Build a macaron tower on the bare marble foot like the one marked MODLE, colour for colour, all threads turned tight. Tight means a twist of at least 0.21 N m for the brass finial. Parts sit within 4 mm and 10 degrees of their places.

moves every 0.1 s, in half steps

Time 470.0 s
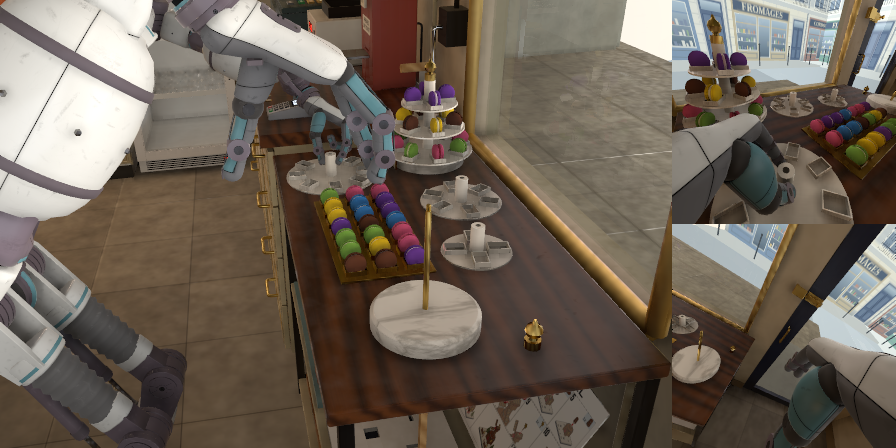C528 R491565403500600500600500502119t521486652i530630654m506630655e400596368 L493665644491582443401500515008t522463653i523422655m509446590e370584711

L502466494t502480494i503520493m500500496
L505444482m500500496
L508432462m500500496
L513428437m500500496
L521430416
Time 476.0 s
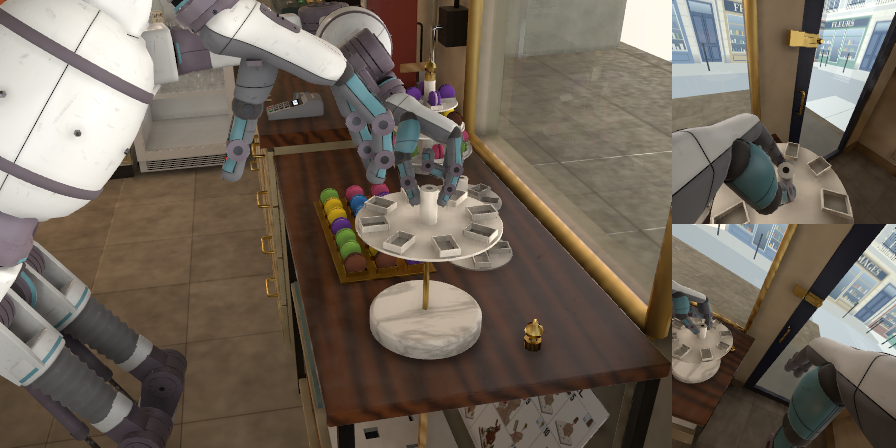C528 R491565403500600500600500502119t521486652i530630654m506630655e400597368 L535614483493582444401500512009t522462653i523422654m509444579e494582631

L499566502e499536504
L500570500e499540504
L500574500e498548499
L500570500e497544501
L500570500e497542503
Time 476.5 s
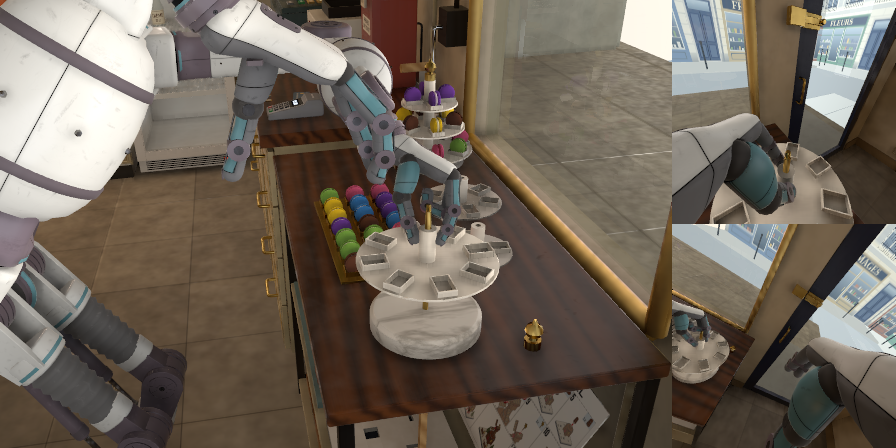C528 R491565403500600500600500502119t521486652i530630654m506630655e400596368 L534634483492582444401500513009t522462653i523422654m509444579e494592631

L499572502e496544500
L500570500e494546498
L500566500e494542500
L500560500e496536500
L499546502e496528500
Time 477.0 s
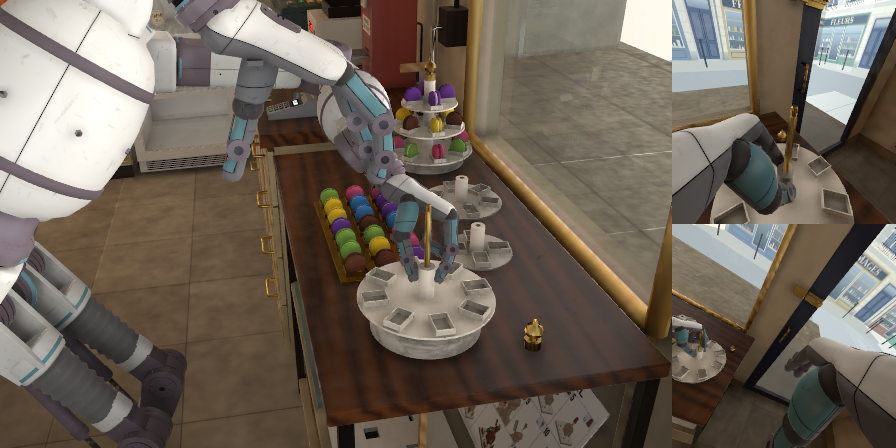C528 R491565403500600500600500502119t521486652i530630654m506630655e400597368 L534650483492582444401499513009t522462653i523422654m509444579e493603631

L499530502e496522499
L500514500e498510499
Le500502500
hold
hold
